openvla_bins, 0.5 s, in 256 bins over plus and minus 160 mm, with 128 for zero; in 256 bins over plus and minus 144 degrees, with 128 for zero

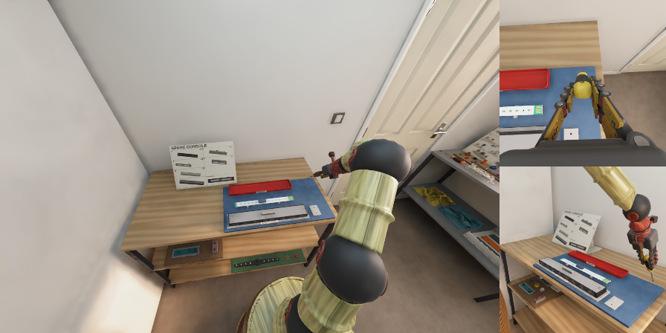R 429 51 1026, -7 23 97, 99 -9 9, 30. Camera 901, 0 -74 -67

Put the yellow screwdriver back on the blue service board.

130 171 136 119 129 127 1
